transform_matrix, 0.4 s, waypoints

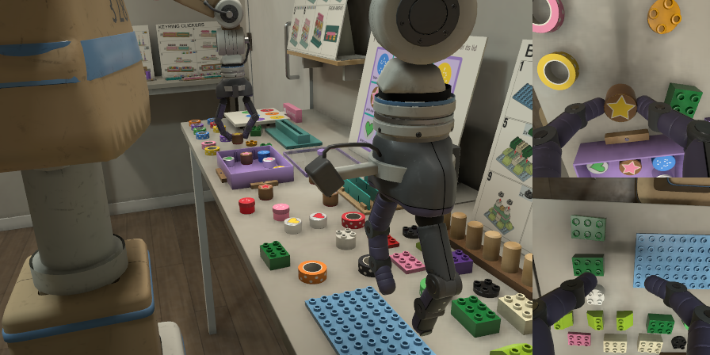R 312 -329 118, 0 0 -100, 0 100 0, 43, tips 0 -30 146, 0 29 146. L 349 563 53, 0 0 -100, 100 -9 0, 25, tips 0 20 145, 0 -21 146. Base. Camera 111 -656 363, 23 91 -33, 96 -26 -5
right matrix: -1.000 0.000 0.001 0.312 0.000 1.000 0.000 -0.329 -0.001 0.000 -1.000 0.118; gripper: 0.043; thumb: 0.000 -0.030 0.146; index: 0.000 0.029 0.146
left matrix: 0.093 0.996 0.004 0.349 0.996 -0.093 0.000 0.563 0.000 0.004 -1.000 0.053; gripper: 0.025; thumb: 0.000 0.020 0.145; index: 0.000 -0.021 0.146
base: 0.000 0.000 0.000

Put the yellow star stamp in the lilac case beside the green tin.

right matrix: -1.000 0.000 -0.002 0.312 0.000 1.000 -0.002 -0.330 0.002 -0.002 -1.000 0.118
left matrix: -0.297 0.955 0.000 0.338 0.955 0.297 0.000 0.508 0.001 0.000 -1.000 0.089; gripper: 0.010; thumb: 0.000 0.012 0.142; index: 0.000 -0.006 0.141
base: 0.000 0.000 -0.001
